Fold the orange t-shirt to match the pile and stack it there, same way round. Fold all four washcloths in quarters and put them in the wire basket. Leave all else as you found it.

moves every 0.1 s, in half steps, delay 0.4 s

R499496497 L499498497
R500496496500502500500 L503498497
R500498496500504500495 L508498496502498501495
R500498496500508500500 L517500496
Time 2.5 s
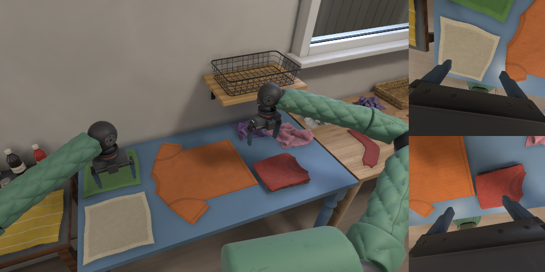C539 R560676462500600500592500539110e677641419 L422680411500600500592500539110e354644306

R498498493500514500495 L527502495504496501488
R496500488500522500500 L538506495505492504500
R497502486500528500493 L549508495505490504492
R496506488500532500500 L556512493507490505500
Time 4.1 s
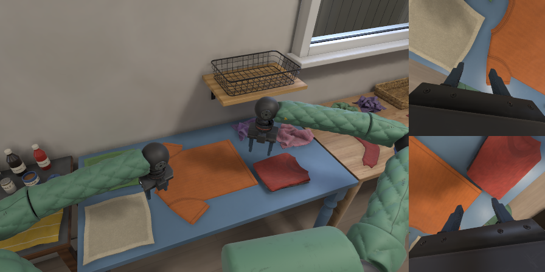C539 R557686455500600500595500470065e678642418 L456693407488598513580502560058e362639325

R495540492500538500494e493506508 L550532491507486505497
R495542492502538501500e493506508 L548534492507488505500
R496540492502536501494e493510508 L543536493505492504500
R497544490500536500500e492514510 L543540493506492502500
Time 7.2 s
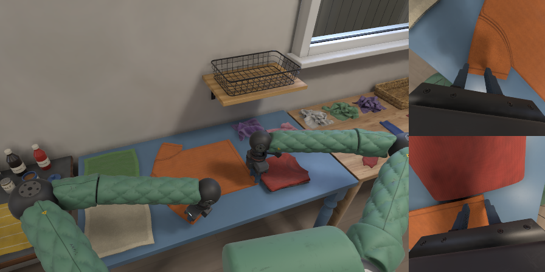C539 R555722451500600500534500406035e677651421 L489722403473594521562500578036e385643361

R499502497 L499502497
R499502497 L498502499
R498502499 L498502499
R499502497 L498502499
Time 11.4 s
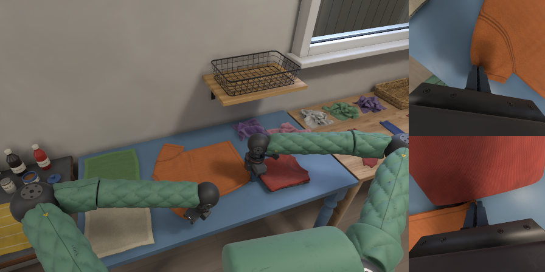C539 R554728453500600500534500406004e675654423 L488727403473594521562500578003e384647361

R497484501494500498500 L493456512491500497500
R497484501496500499500 L493454519491500497500e500486496
R497484503496500499500 L491454524491500497500e501484496
R498486506494500498500 L488456527491500497500
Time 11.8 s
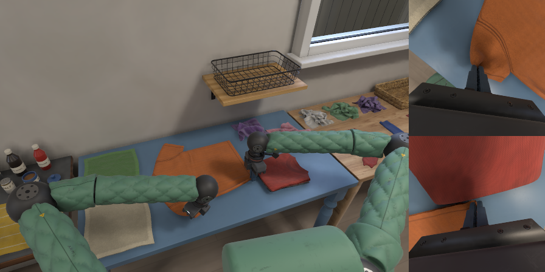C539 R554726454501600497534497406004e675653423 L488721404475595517562503578003e383644359

R497486507493500497500 L486456531491500497500
R495486509494498498500 L485460535491500497500
R495486509494500498500 L483466539491500497500
R495488509494500498500 L483468541489500496500
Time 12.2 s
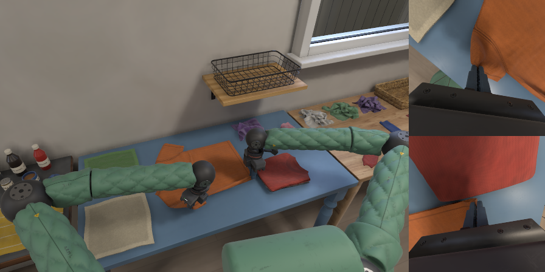C539 R554723455502600494534494406004e673652424 L486712408477597510562507578003e383640358

R495490509494500498500 L482472542488500498500
R495490509494500498500 L481478544490500498500
R496490511494500498500 L481482546493500497500e513504516
R495492513494500498500 L479484550491500497500
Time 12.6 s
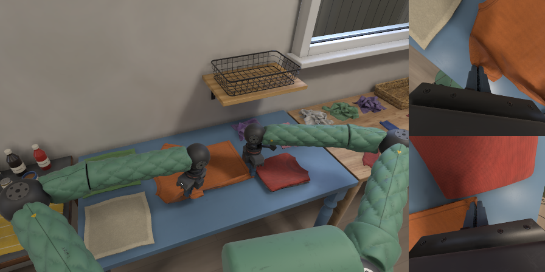C539 R553721457504599489534488407004e671651426 L483704416480598503563510577003e383639357

R494494511495500496500 L479488550491500497500
R494494511497500497500 L481494551491500497500
R494496511494500498500 L479498550491500497500
R494496511494500498500e475494514 L480502548491500497500
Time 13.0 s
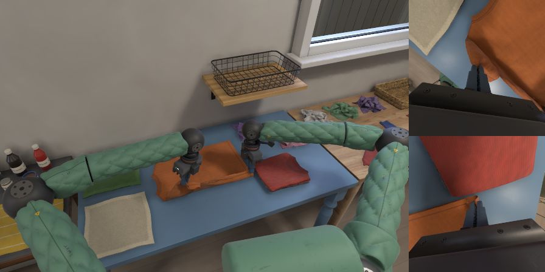C539 R552720460505599485533484407004e668650427 L480699426483598495563515576003e384638359

R493498512494500498500 L480506548491500497500
R494498511494498498500 L480510548491500497500
R496500511494500498500 L481516546491500497500e527520531
R494500511494500498500 L482518542491500497500
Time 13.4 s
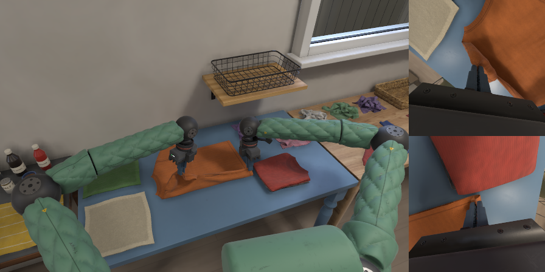C539 R551719462507598481533480408004e665650429 L475698438485598487564519575003e387641363

R495502509494500498500 L483522541490500498500
R495502507494500498500 L483526539491500497500
R495504507494500498500 L486530533491500497500
R495504507494500498500 L486532531491500497500
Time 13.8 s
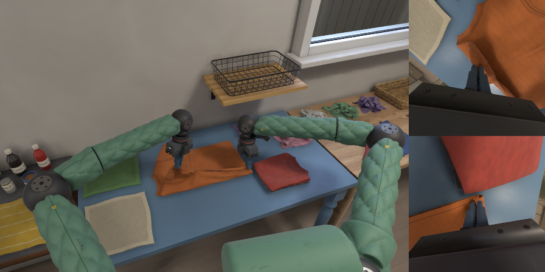C539 R550720465508597477533475409004e662649431 L471701449488597479564523573003e391644367

R496506505494500498500 L488536527491500497500
R499506504 L489538524491500497500e529532530
R499506504497500497500 L491536518493500497500e531510526
R497504501495500496500 L493534512493500497500e531500524
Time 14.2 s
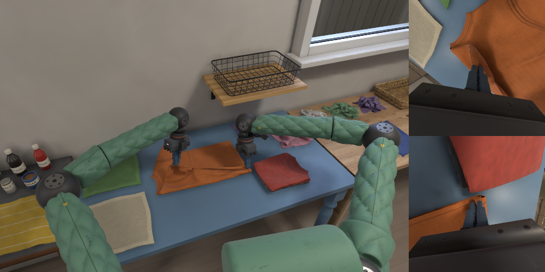C539 R549721468510596472532471410004e659649433 L468707458491596472565527571003e396649373

R498504499 L495530509494500498500e528510523
R498502499496500499500 L496528505494500498500e522524521
R498502499 L497522503494500498500
R498502499496500499500 L497518501494500498500
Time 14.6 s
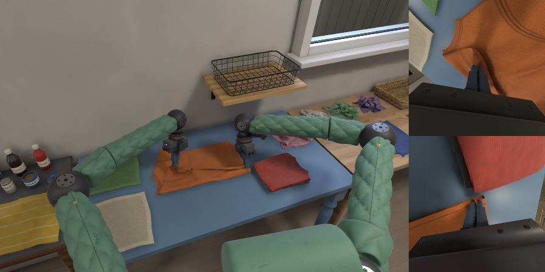C539 R549723469511595470532468411004e657650434 L466714463493594466565530569003e400653377

R501502498 L499516497
L499510497497500501500
R499498497 L499506497
R499498497 L501504498498500499500
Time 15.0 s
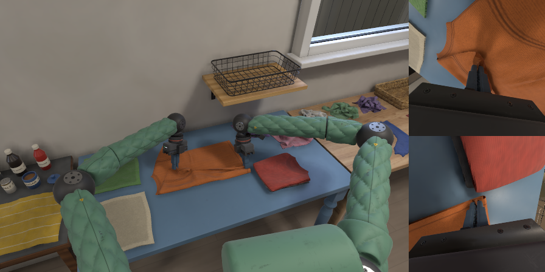C539 R548724470512593467531464412004e655651436 L465721465495592461566532568003e402654379

R499498497498500499500
hold
hold
hold
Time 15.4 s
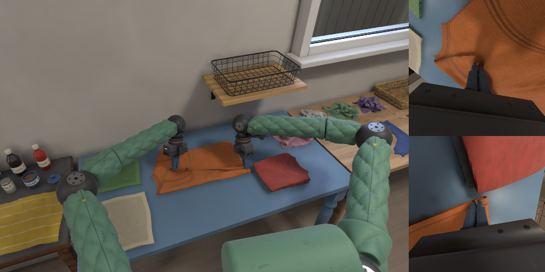C539 R548725470513593465531463412004e655651436 L465724466495591458566534567003e403656380

L499492497
L500486496
R500494496 L500474494
R500492496 L500466489
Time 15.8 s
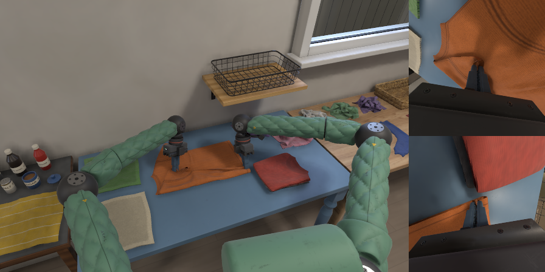C539 R548725470513593465531462413004e654651436 L465725466496591458566534567003e403657380

R501492496 L502462484
R501492496 L503466480e503488499
R500494494 L505474476
L505484474
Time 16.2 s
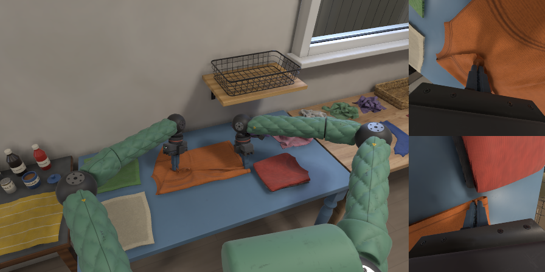C539 R548725470513593465531462413004e654651436 L466722465496591458566534567003e403656380

R500496494 L505494474
L505504474
R500498494 L505514476
R500500496 L504522478
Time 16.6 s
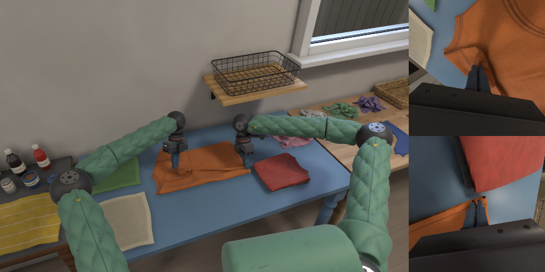C539 R549724469513593465531463413004e655651436 L467716461496591458566534567003e401652378

R500500496 L502524484
L500524489
R499498497 L500518494
R501498498 L500510496
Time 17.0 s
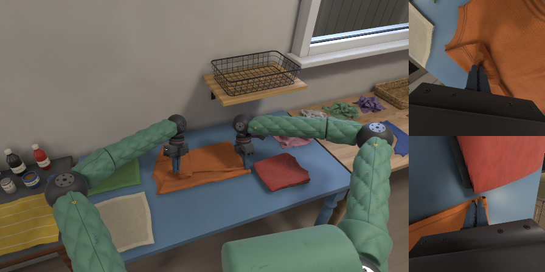C539 R549724468513593465531463413004e655651435 L468718456496591458566534567003e398652375

hold
hold
hold
hold
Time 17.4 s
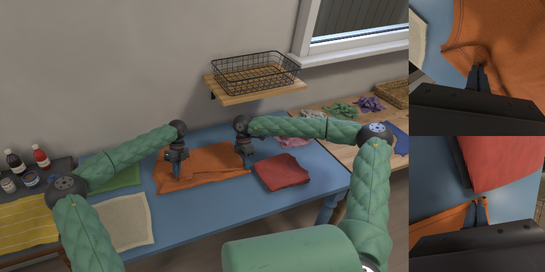C539 R549725468513593465531462413004e655651435 L468723455496591458566534567003e397655375

R499498497 L501494498
L501490496
L500486494e510498508
L500482494e509494505
L503476493
R499496497 L504474489
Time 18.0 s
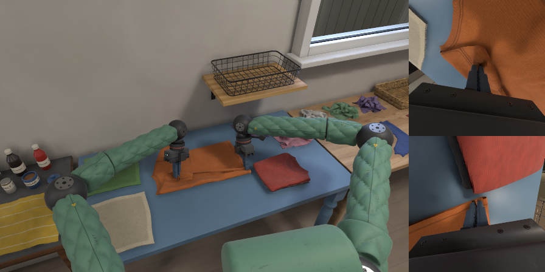C539 R549725468513593465531462413004e656651435 L468723455496591458566534567003e397655375

L502472488
L503470486
L506466483
L507464481
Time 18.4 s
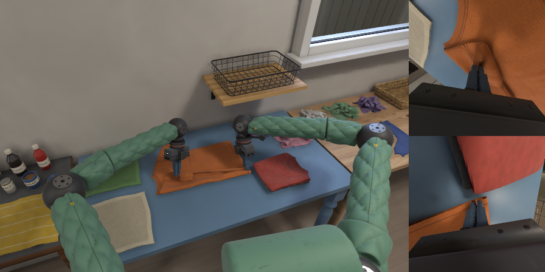C539 R549725468513593465531462413004e656652435 L469719453496591458566534567003e397653374

L508464478e506486502
L509466476e507470498
L507468475e510458497
L507470475e508468496
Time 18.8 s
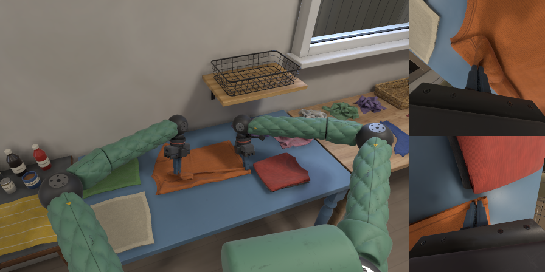C539 R549725468513593465531462413004e655651435 L470713451496591458566534567003e396650373

L509472476e503484497
L510476472e501494498
L510474467
L511476464
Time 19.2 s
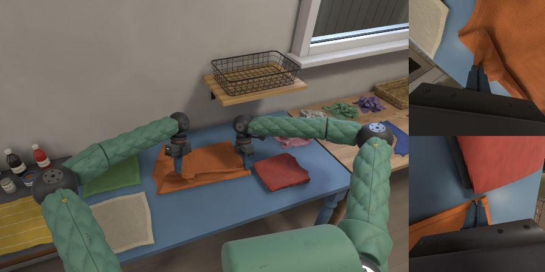C539 R549725468513593465531462413004e655651435 L472706446496591458566534567003e395642371

L514478463
L514480463
L512486462
L513494460
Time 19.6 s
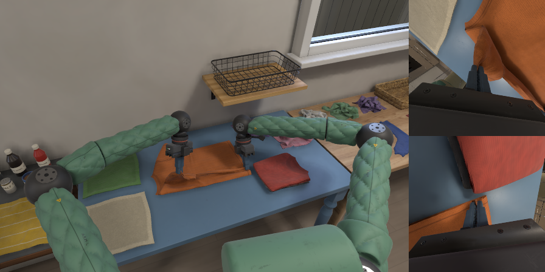C539 R549725468513593465531462413004e655651435 L474702440496591458566534567003e394637368

L513500458
L513508460e496504499
L511512464
L504508482
